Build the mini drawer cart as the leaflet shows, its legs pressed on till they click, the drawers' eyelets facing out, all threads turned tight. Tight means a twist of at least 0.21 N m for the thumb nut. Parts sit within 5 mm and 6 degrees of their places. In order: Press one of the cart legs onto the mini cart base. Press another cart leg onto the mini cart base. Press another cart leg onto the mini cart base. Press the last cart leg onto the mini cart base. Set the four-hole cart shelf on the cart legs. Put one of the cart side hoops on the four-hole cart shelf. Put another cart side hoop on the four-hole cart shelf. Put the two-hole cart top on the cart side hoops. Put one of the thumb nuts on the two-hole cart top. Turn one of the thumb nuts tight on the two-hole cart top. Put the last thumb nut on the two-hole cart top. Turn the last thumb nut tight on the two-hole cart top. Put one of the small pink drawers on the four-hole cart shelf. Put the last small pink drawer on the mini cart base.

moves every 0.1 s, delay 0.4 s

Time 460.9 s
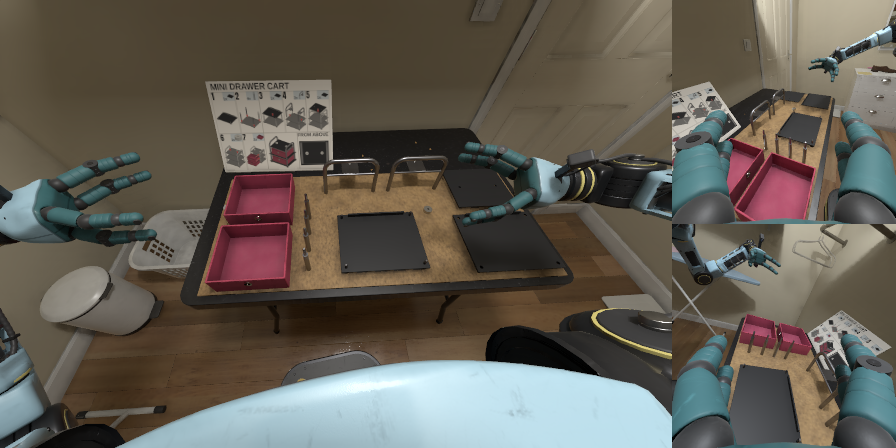C555 R562573323402516514507464593112t519434631i519566631m481566631r481434631e623531246 L425562306587515546546503411112t519566631i519434631m481434631r481566631e399604226

R500499499 L500500499
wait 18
L500499499500500499500
L501496499499500497500
L503491499496500493500
L506484500492499487500e498499499
L508476500488499480500e497498497
L510469500484500472500e497498496
L510462499479502465500e497498496
L508455499473504458500e497498496
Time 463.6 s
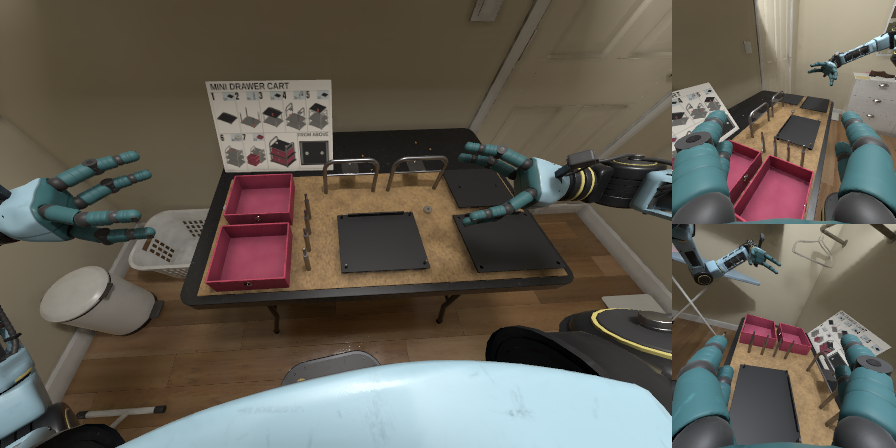C555 R562573323402516514507464593112t519434631i519566631m481566631r481434631e623531246 L426560306588511546547497412112t519566631i519434631m481434631r481566631e399604227

L505450499468508452500e497497496
L501446500462512446500e497497495
L496444502456517440500e497497495
L489445505451523434500e497497494
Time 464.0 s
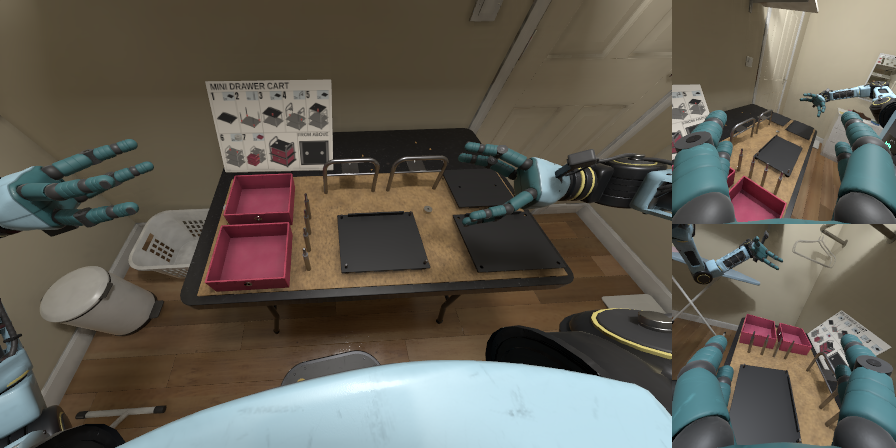C555 R562573323402516514507464593112t519434631i519566631m481566631r481434631e623531246 L429548306589491545539464415112t519566631i519434631m481434631r481566631e397603225

L481449509446530429500
L473456515443536425500
L468466522440542421500
L464480530439547417500
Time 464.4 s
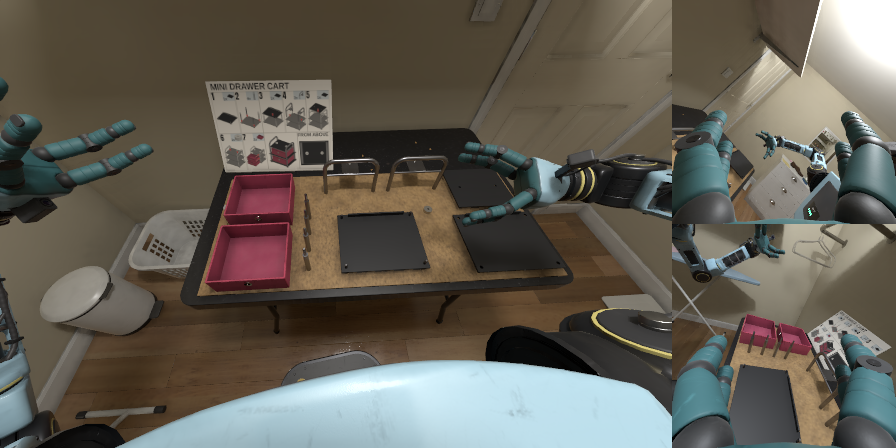C555 R562573323402516514507464593112t519434631i519566631m481566631r481434631e623531246 L429531307580458543491421440112t519566631i519434631m481434631r481566631e396601224

L463498538438551413500e496497493
L466516544438552409500e497497493
L470535548439551405500
L476554550440546402500
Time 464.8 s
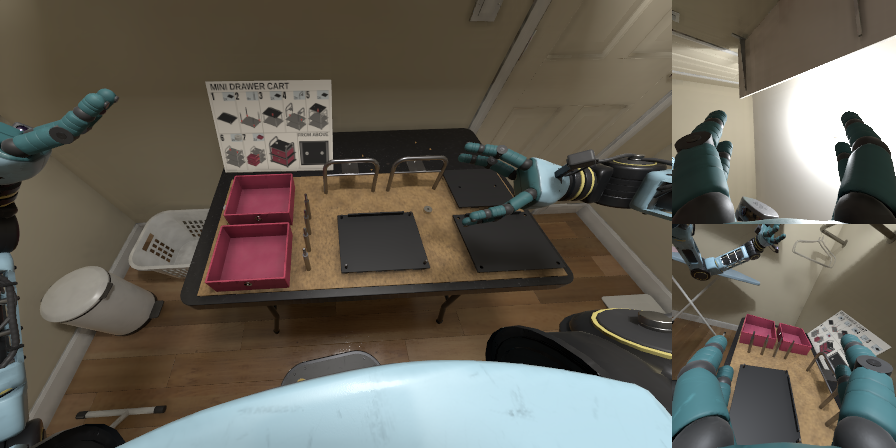C555 R562573323402516514507464593112t519434631i519566631m481566631r481434631e623531246 L419518313552432551417445510112t519566631i519434631m481434631r481566631e394599222

L479574551440538400500e498498498
L479591549440526400500e499500504
L479602542441513404500e501502511
L481607531443500413500e504504517
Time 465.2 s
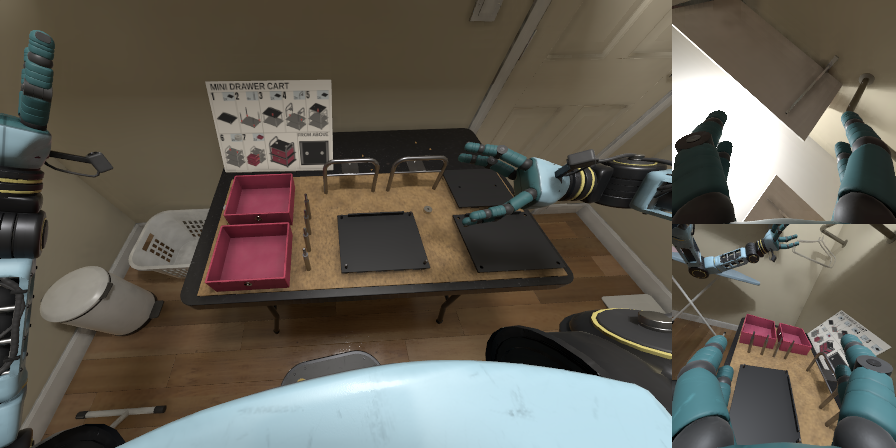C555 R562573323402516514507464593112t519434631i519566631m481566631r481434631e623531246 L408525328519439577439555558112t519566631i519434631m481434631r481566631e393598220

L487605518446492423500e506505521
L494597506449486434500e507505523
L502586495453484444500e507504525
L507574487456483453500e506503525
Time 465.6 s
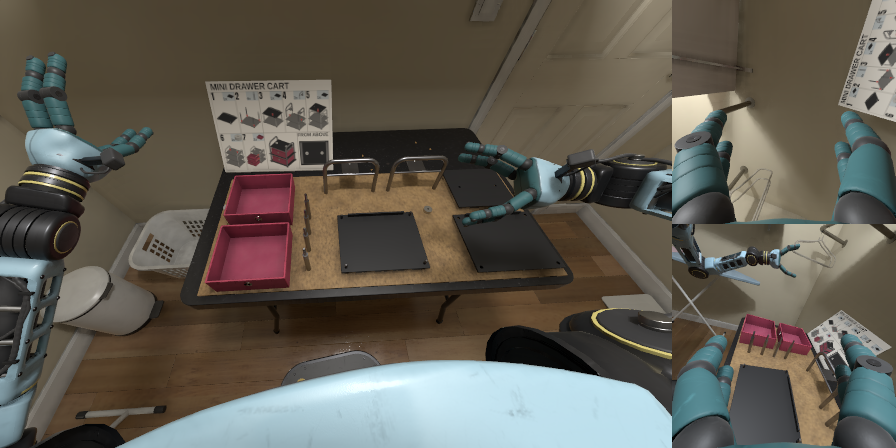C555 R562573323402516514507464593112t519434631i519566631m481566631r481434631e623531246 L401555343499490599537592510112t519566631i519434631m481434631r481566631e393599222

L510562481460483461500e505501524
L512550478463484469500
L511539478468485476500
L511530479473488481500
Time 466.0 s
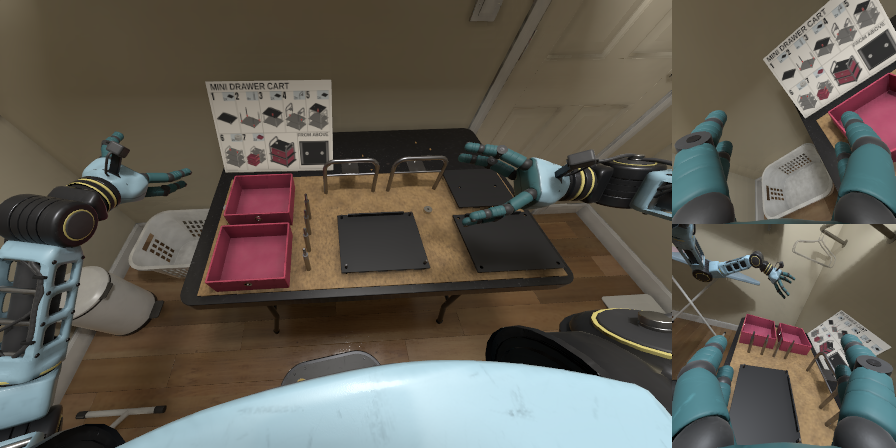C555 R562573323402516514507464593112t519434631i519566631m481566631r481434631e623531246 L400586344496543590587545482112t519566631i519434631m481434631r481566631e395601229

L509522482478490486500
L507514485484493491500
L504508490490495495500
L502503494495498497500
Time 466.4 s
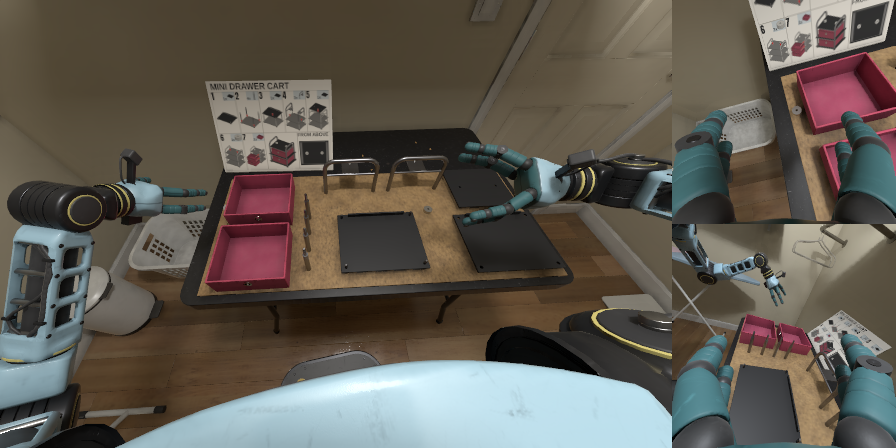C555 R562573323402516514507464593112t519434631i519566631m481566631r481434631e623531246 L404601337501573568599510488112t519566631i519434631m481434631r481566631e397601235

hold
hold
hold
hold
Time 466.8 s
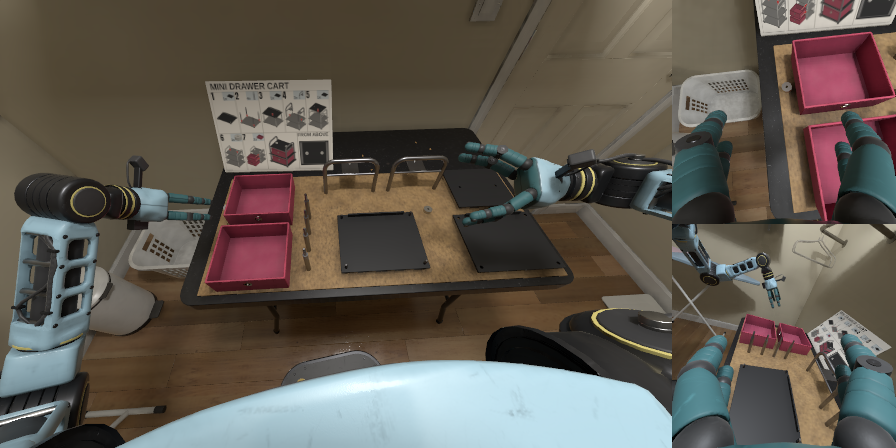C555 R562573322402516514507464593112t519434631i519566631m481566631r481434631e623531246 L406605334503582558600501494112t519566631i519434631m481434631r481566631e398601237

hold
hold
hold
L499500498
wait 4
B499497500
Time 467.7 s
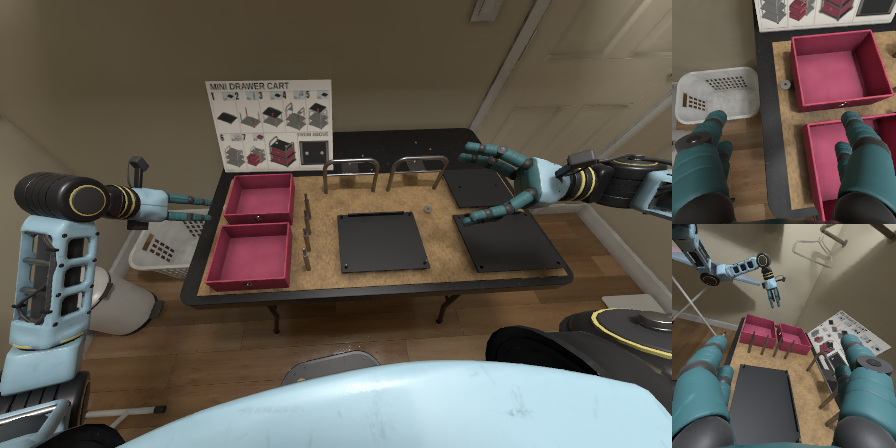C555 R562573323402516514507464593112t519434631i519566631m481566631r481434631e623531246 L406605333504582557600500494112t519566631i519434631m481434631r481566631e398601237

B498489501
B496478501
B494468502
B491458502
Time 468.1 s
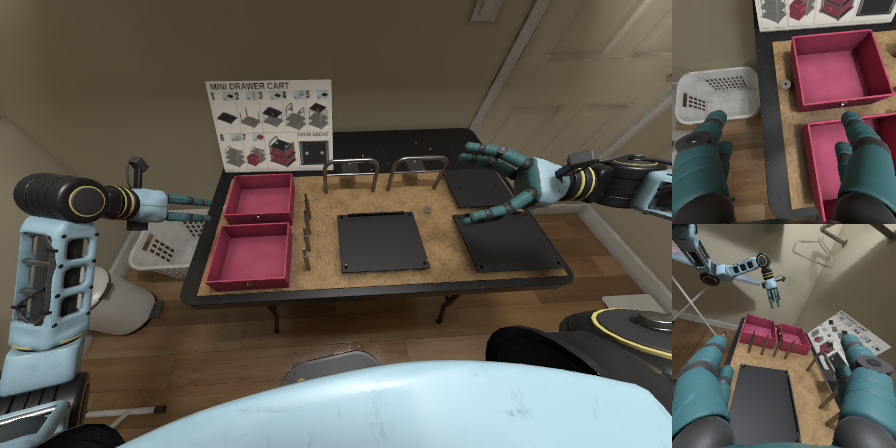C555 R562573323402516514507464593112t519434631i519566631m481566631r481434631e624531246 L406605333504582557600500494112t519566631i519434631m481434631r481566631e398601237

B490450503
B489444503
B488439504
L500499500 B487435504
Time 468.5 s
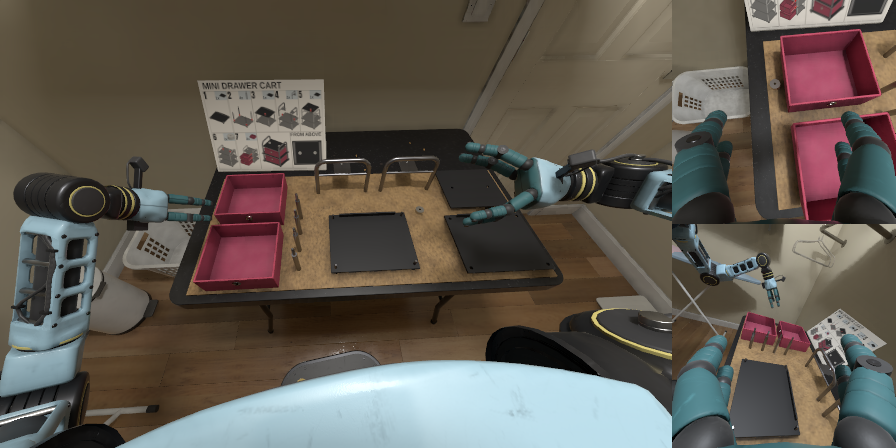C555 R562573322402517514507464593112t519434631i519566631m481566631r481434631e624531246 L406605333504582557600500494112t519566631i519434631m481434631r481566631e399601237

B487433504
B487433504
R500500499 B487435504
B488439504
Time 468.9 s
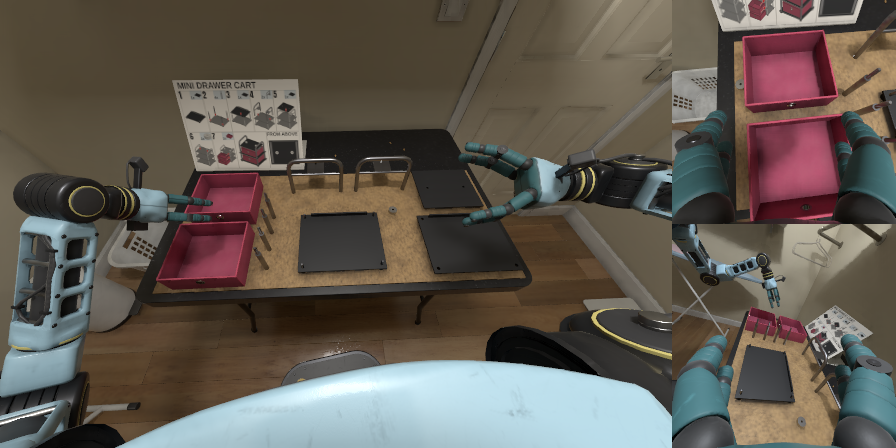C555 R562573322402516514507464593112t519434631i519566631m481566631r481434631e624531246 L406605333504582557600500494112t519566631i519434631m481434631r481566631e398601237

B489444503
B490451503
B492459502
B494468502
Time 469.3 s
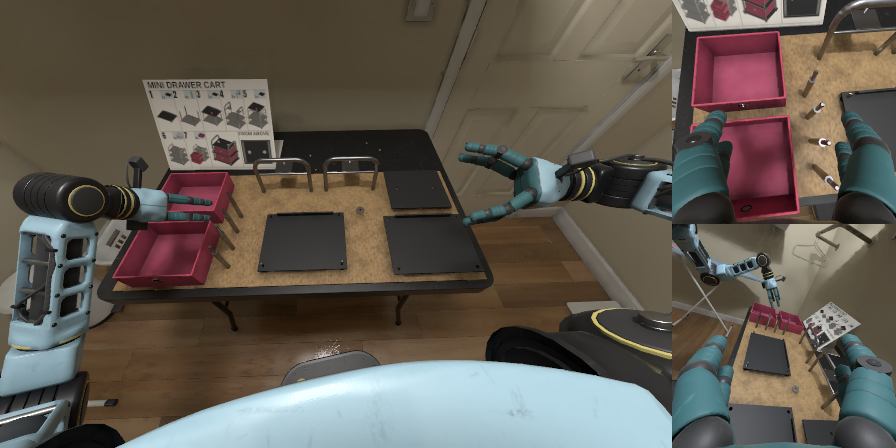C555 R562573323402516514507464593112t519434631i519566631m481566631r481434631e623531246 L405605333504582557600500494112t519566631i519434631m481434631r481566631e397601237

B496478501
B498488501
hold
hold
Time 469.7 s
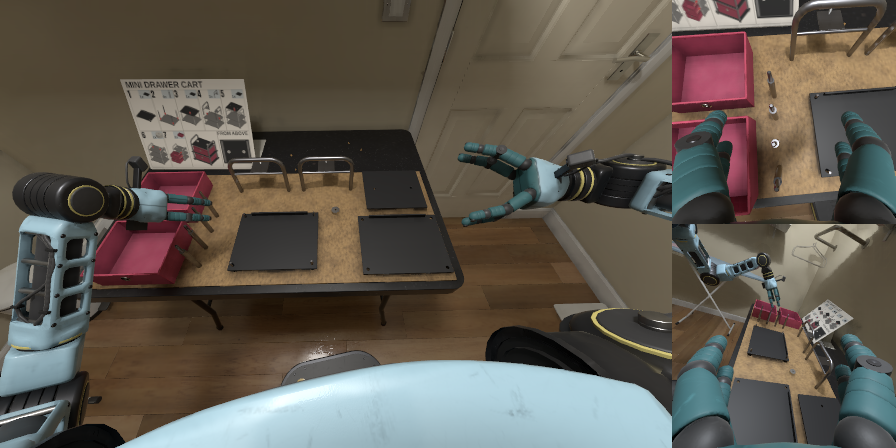C555 R561573323402516514507464593112t519434631i519566631m481566631r481434631e622531246 L405604333504582557600500494112t519566631i519434631m481434631r481566631e396601237

hold
hold
L502499499
hold
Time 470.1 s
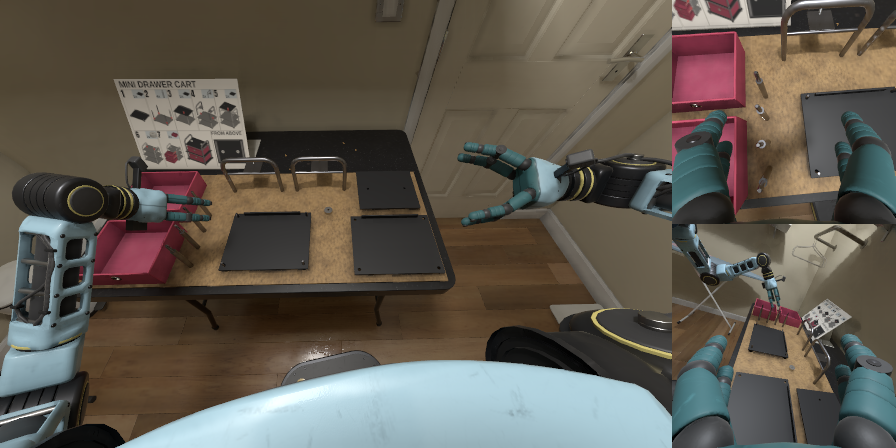C555 R561573322402516514507464593112t519434631i519566631m481566631r481434631e623531246 L405605333504582557600500494112t519566631i519434631m481434631r481566631e397601237

hold
hold
L496505489500498500500t500493500i500507500m500507500r500493500
L492512479499496500500t500488500i500512500m500512500r500488500
